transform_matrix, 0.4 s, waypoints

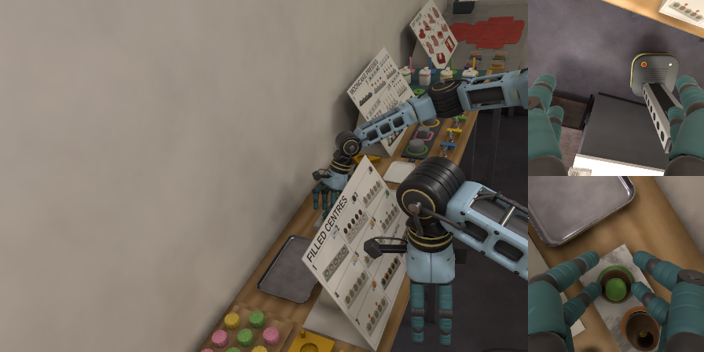R 663 -195 921, 37 34 -87, 68 -74 0, 32, tips 19 -24 131, 19 24 131, -19 24 131, -19 -24 131. L 394 381 1225, 0 0 -100, 0 -100 0, 112, tips 19 66 131, 19 -66 131, -19 -66 131, -19 66 131. Base. Camera 427 865 1823, 30 -77 -56, -95 -23 -19
right matrix: 0.638 0.677 0.367 0.663 0.586 -0.736 0.339 -0.195 0.500 -0.001 -0.866 0.921; gripper: 0.032; thumb: 0.019 -0.024 0.131; index: 0.019 0.024 0.131; middle: -0.019 0.024 0.131; ring: -0.019 -0.024 0.131
left matrix: 1.000 0.000 -0.002 0.394 0.000 -1.000 -0.001 0.381 -0.002 0.001 -1.000 1.225; gripper: 0.112; thumb: 0.019 0.066 0.131; index: 0.019 -0.066 0.131; middle: -0.019 -0.066 0.131; ring: -0.019 0.066 0.131
base: 0.000 0.000 0.000

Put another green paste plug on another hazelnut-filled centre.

right matrix: 0.643 0.671 0.369 0.651 0.581 -0.742 0.335 -0.200 0.498 -0.002 -0.867 0.936; ring: -0.019 -0.023 0.131
left matrix: 1.000 0.000 -0.002 0.394 0.000 -1.000 -0.001 0.381 -0.002 0.001 -1.000 1.224
